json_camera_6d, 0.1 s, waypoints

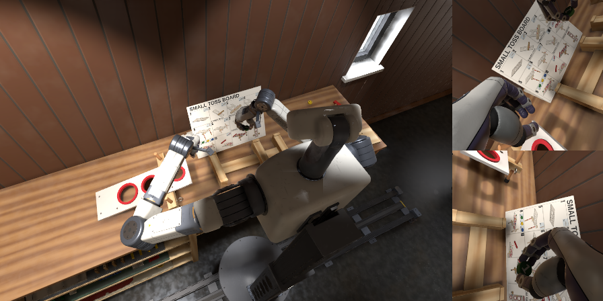R 95 -108 1354, 22 46 86, -95 -8 29, 17, tips 15 31 124, 24 62 126, 6 64 125, -10 43 56, -22 41 51. L -137 10 1251, -6 55 84, -18 82 -55, 13, tips 15 -33 124, 21 -61 125, 4 -61 125, -12 -62 121, -27 -64 109. Base. Camera 1362, 6 -54 -84
{"right": {"position": [0.095, -0.108, 1.354], "rotation": [-0.203, 0.886, -0.418, -0.955, -0.084, 0.286], "gripper": 0.017, "thumb": [0.015, 0.031, 0.124], "index": [0.024, 0.062, 0.126], "middle": [0.006, 0.064, 0.125], "ring": [-0.010, 0.043, 0.056], "little": [-0.022, 0.041, 0.051]}, "left": {"position": [-0.137, 0.010, 1.251], "rotation": [0.981, 0.185, -0.052, -0.183, 0.817, -0.546], "gripper": 0.013, "thumb": [0.015, -0.033, 0.124], "index": [0.021, -0.061, 0.125], "middle": [0.004, -0.061, 0.125], "ring": [-0.012, -0.062, 0.121], "little": [-0.027, -0.064, 0.109]}, "base": [0.000, 0.000, 0.000]}

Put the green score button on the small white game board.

{"right": {"position": [0.084, -0.112, 1.347], "rotation": [-0.201, 0.885, -0.419, -0.955, -0.082, 0.285], "gripper": 0.003, "thumb": [0.017, 0.048, 0.118], "index": [0.022, 0.052, 0.122], "middle": [0.006, 0.057, 0.122], "ring": [-0.010, 0.043, 0.056], "little": [-0.021, 0.041, 0.052]}, "left": {"position": [-0.137, 0.010, 1.251], "rotation": [0.981, 0.184, -0.057, -0.185, 0.817, -0.546], "gripper": 0.014, "thumb": [0.015, -0.032, 0.125], "index": [0.021, -0.062, 0.125], "middle": [0.003, -0.062, 0.126], "ring": [-0.012, -0.062, 0.121], "little": [-0.027, -0.064, 0.109]}, "base": [0.000, 0.000, 0.000]}
